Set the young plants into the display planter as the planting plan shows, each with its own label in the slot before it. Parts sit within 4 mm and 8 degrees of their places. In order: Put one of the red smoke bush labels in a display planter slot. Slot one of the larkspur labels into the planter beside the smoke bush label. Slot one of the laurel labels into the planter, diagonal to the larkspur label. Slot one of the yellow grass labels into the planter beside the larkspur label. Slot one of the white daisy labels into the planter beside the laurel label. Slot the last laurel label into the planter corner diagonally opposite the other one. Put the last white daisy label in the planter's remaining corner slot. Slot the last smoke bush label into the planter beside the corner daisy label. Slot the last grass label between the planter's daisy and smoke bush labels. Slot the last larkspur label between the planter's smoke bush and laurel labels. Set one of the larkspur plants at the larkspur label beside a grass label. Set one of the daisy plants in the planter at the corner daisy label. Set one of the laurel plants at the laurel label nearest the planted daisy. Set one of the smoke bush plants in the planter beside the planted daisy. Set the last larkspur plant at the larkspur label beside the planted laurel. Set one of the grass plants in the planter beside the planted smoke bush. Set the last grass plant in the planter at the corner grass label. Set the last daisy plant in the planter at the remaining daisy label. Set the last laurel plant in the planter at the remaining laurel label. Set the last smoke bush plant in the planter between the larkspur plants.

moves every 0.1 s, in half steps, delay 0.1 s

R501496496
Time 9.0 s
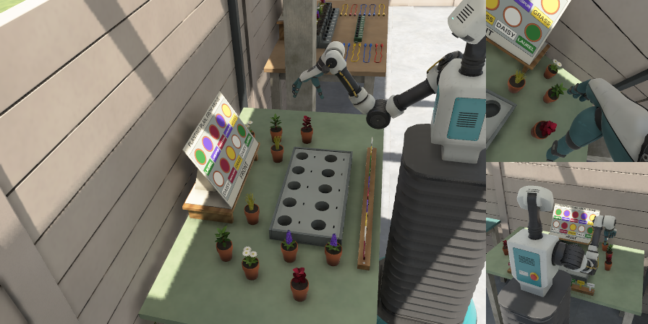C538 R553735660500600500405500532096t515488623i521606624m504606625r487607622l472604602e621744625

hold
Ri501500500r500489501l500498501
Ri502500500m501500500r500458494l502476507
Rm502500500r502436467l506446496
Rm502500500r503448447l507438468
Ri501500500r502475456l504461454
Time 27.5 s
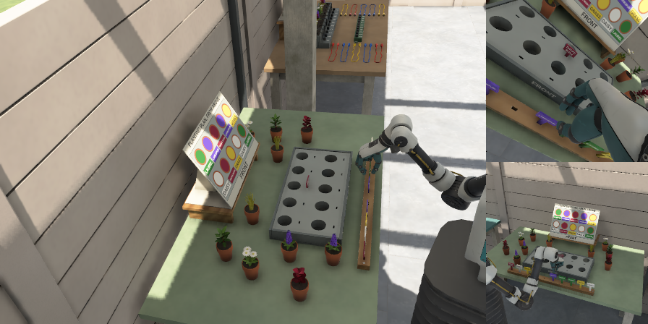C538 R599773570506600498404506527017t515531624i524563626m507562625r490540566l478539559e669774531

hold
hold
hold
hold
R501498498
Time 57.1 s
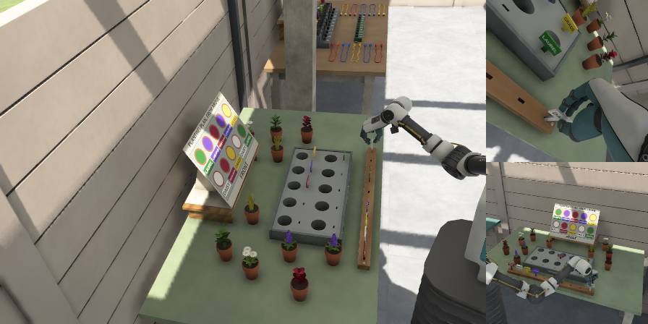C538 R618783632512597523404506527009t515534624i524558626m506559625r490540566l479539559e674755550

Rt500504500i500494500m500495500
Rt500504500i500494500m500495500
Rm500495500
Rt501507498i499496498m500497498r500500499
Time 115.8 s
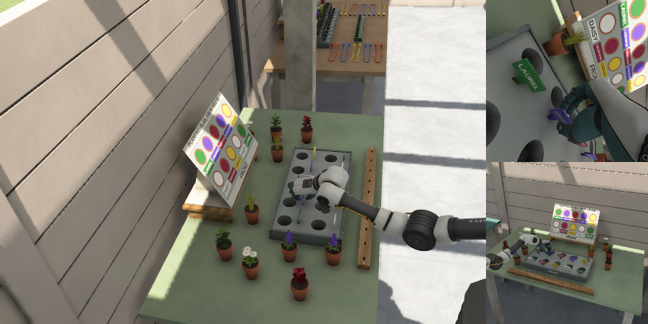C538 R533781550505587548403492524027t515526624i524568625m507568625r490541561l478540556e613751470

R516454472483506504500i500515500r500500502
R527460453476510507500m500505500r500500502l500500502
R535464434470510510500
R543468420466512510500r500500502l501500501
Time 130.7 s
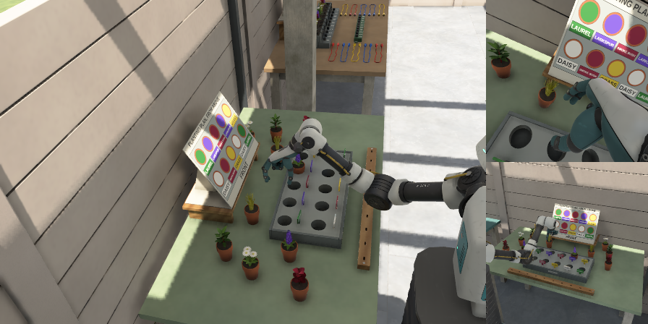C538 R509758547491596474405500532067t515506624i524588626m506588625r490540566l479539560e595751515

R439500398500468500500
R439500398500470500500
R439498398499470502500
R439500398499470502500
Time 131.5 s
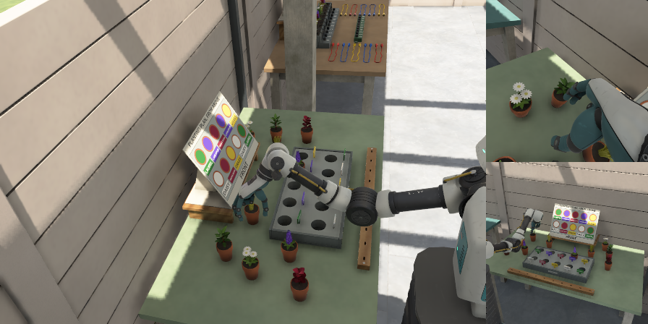C538 R485759506504596472401500488067t515506624i524588626m506588625r490540566l479539560e574743491

R462498433499482502500
R474498453500486500500
R487498473
hold
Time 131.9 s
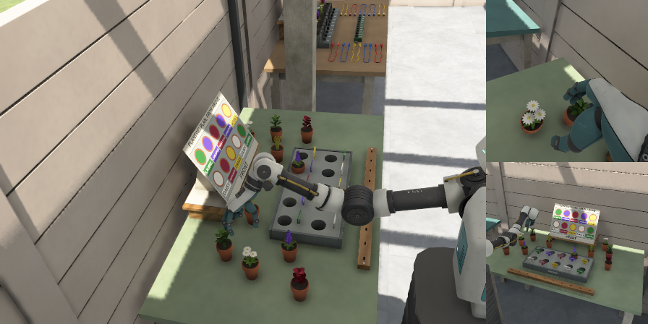C538 R477759494507596473403500476067t515506624i524588626m506588625r490540566l479539560e568734484

hold
hold
R504514489
R507536477
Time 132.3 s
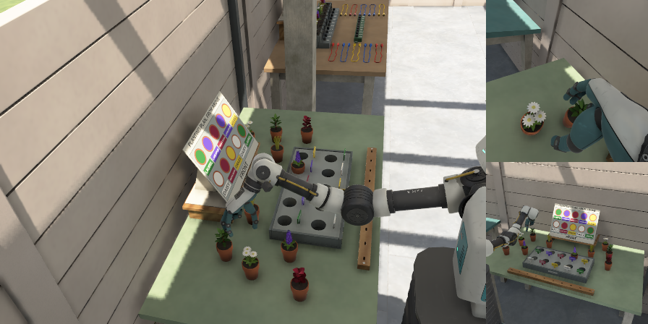C538 R477760493507596473403500476067t515506624i524588626m506588625r490540566l479539560e568733484

R510562465
R512574459499500502500
R512578459
R511570461
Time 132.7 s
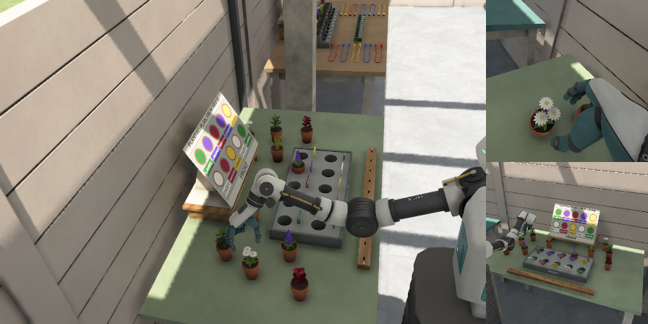C538 R479773487506596473403500476067t515506624i524588626m506588625r490540566l479539560e570742480

R508556469
R508548473
R508532480
R506520485t500506500i500495500m500494500
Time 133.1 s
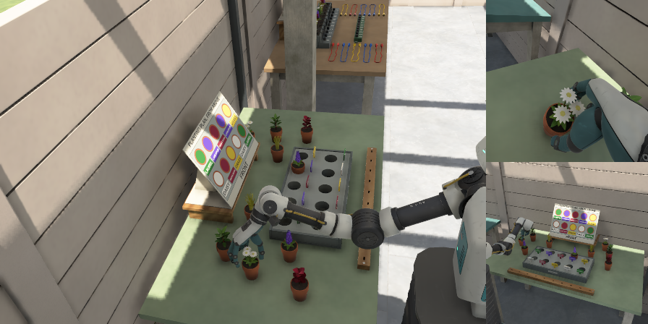C538 R480785481506596473403499476067t515506624i524588626m506588625r490540566l479539560e574750475

R503510493t500512500i500489500m500488500
Rt500512500i500489500m500488500
Rt500499500i500488500m500488500
Rt500501500i499500500m500499500
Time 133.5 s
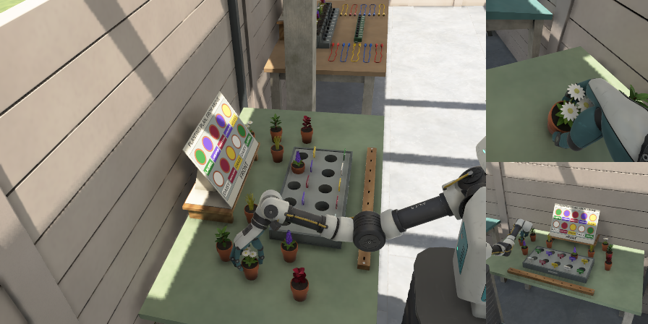C538 R481787480506596473403499476053t515512625i524580626m506580626r490540566l479539560e575752474

Rt501508500i499500500m500499499r500500498l500500499
Rt501515499i499500499m500499498r500500497l500500497
R501498496l501500497
Ri500495499m500494499r500500497
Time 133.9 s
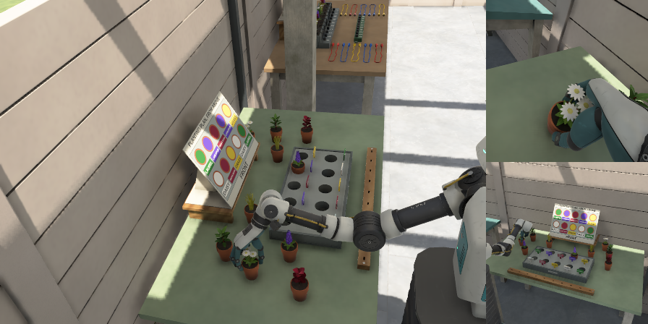C538 R481787480506596473403499476052t516513625i523580626m507580625r490540564l479539558e575752474

Rt500510499r500500497l501501497
R500498496i500494500
Rr500500497
Rt499510499r500500497l500500498
hold
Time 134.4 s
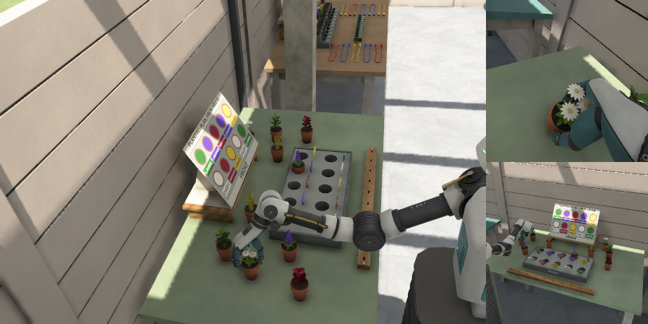C538 R480788480506596473403500476052t515513624i524579625m507580625r491540561l479540555e574752474

Rr499501497l500500498
hold
R503488499
R503466499t500511499i499496499r500501499l500501499
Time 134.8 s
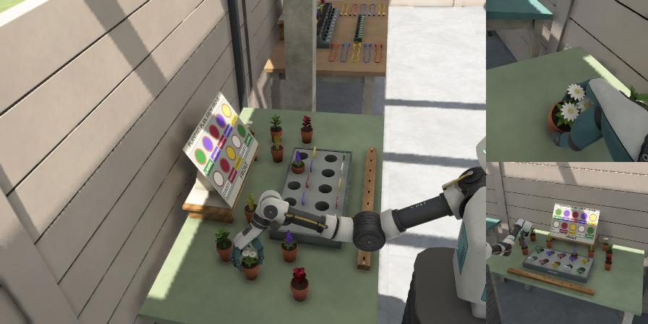C538 R481787480506596473403500476052t515513624i524579626m507580625r490540557l479540552e574752474

R503436499502498501500
R506408500502494501500
R517392507500492500500t501511499r500502499l500501499
R528386516500492500500
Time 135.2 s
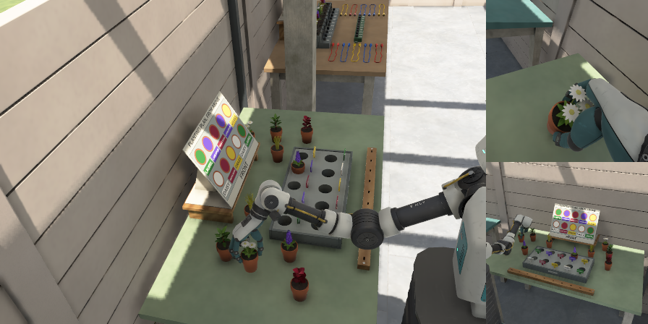C538 R481774480507596474404499473052t514513624i523579625m507580625r490541557l478541551e573749474

R543392526500492500500
R559404536500492500500
R574422547501492498500
R586442556499492497500
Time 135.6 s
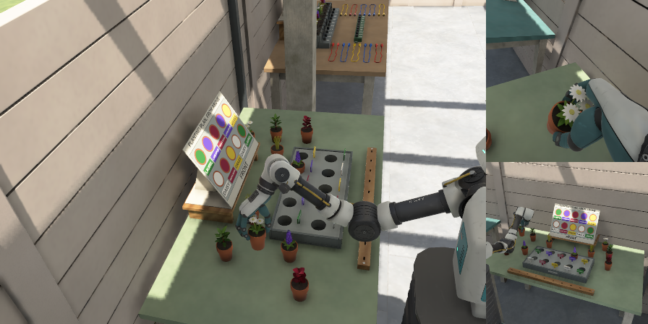C538 R491754487507596474405499468052t514513624i523579625m507580625r490543556l478542551e572746479

R595466559499490497500
R600484563498490499500
R600498563500492500500
R600508563501492498500
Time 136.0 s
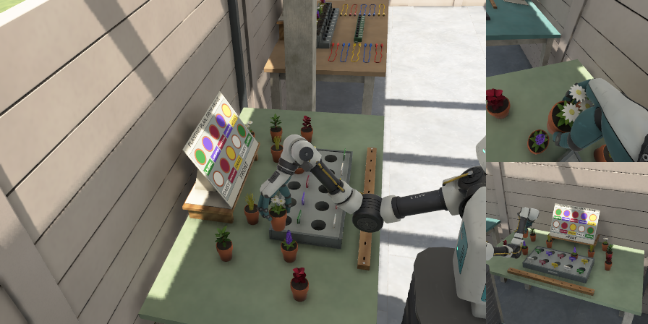C538 R509749499509596475407499463052t514513624i523579625m507580625r490543556l478542551e580752493

R600516561499490497500
R599526561499490497500
R595538559499492497500
R587552556498492499500
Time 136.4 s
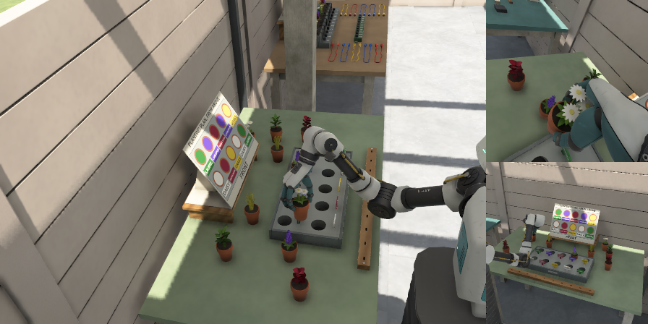C538 R529753512511596476410500457052t514513624i523579625m507580625r490543556l478542551e598758511

R574564547498492499500
R554570532500492500500
R530566516
R513554505500496500500
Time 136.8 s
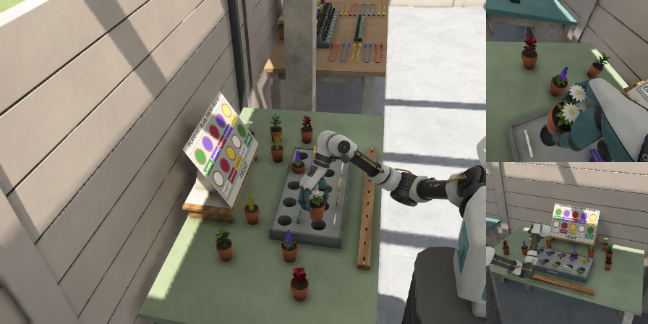C538 R542767521513596476412500452052t514513624i523579625m507580625r490543556l478542551e621759525

R504532500t502511499i500496500m499494499
R503512499
hold
hold
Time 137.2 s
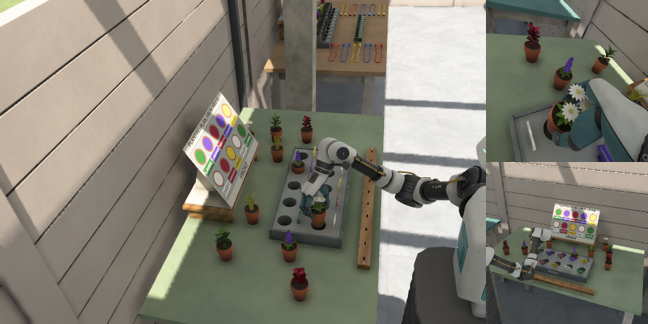C538 R543773522513596476413500451052t515513624i524580625m506580625r490543556l478542551e625761524

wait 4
R501494498
hold
hold
Rt500511499i500495500
